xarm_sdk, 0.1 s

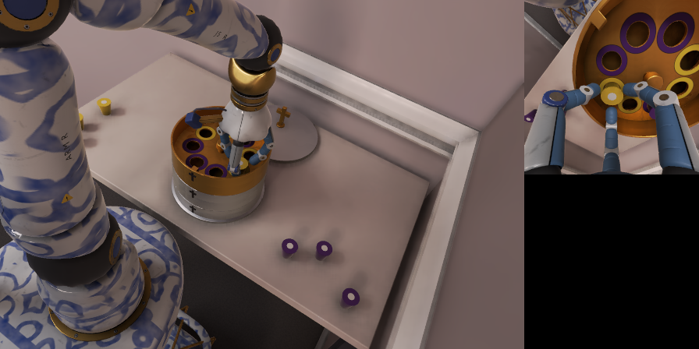R 370 -66 142, 0 0 -100, 96 28 0, 37, tips 0 -27 147, 23 13 147, -23 13 146. Base. Camera -44 -277 664, 60 23 -77, 51 -85 14
arm.set_servo_cartesian([370.3, -66.0, 141.7, 179.9, 0.3, 106.5])
arm.set_gripper_position(223)
arm.move_thumb(0.0, -26.7, 146.5)
arm.move_index(23.3, 13.3, 146.6)
arm.move_middle(-22.9, 13.0, 146.2)
base.move(0.0, 0.0, 0.0)

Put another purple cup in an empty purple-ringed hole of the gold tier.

arm.set_servo_cartesian([366.7, -77.8, 164.5, 179.9, 0.3, 106.5])
arm.move_index(22.8, 12.9, 146.5)
arm.move_middle(-23.1, 13.0, 146.2)
